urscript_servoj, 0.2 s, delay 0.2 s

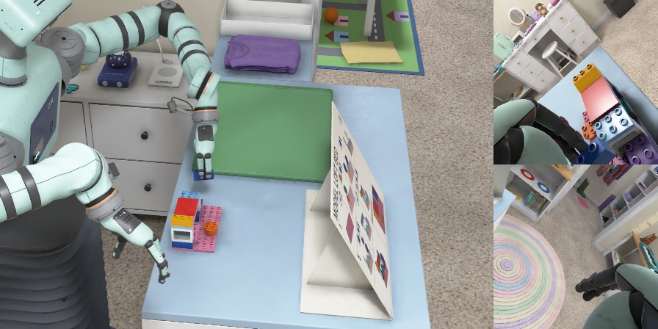R joints 111 117 -84 132 -126 90 -143, 414 -391 271, 0 0 -100, 93 -38 0, 81, tips 13 -10 103, 18 89 104, 3 90 105. L joints 82 68 -73 119 108 -54 4, 446 100 112, 0 1 -100, -24 97 1, 10, tips 13 -27 105, 17 -49 105, 3 -49 105. Torso joints 200. Base. Camera 680 -1354 1204, -7 81 -59, 99 11 3
servoj([1.9450, 2.0473, -1.4728, 2.3114, -2.1937, 1.5771, -2.4935]) # right
rq_move(0) # right
set_thumb([0.013, -0.010, 0.103]) # right
set_index([0.018, 0.089, 0.104]) # right
set_middle([0.003, 0.090, 0.105]) # right
servoj([1.4307, 1.1904, -1.2690, 2.0692, 1.8834, -0.9390, 0.0688]) # left
rq_move(223) # left
set_thumb([0.013, -0.027, 0.105]) # left
set_index([0.017, -0.049, 0.105]) # left
set_middle([0.003, -0.049, 0.105]) # left
set_torso([0.200])
set_base([0.000, 0.000, 0.0000])

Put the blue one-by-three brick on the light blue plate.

servoj([1.9453, 2.0482, -1.4728, 2.3117, -2.1930, 1.5764, -2.4936]) # right
servoj([1.4394, 1.0954, -1.2549, 2.0607, 1.9856, -0.9985, -0.0921]) # left
rq_move(255) # left
set_thumb([0.015, -0.047, 0.097]) # left
set_index([0.017, -0.036, 0.100]) # left
set_middle([0.004, -0.042, 0.102]) # left
set_base([0.000, 0.000, -0.0001])
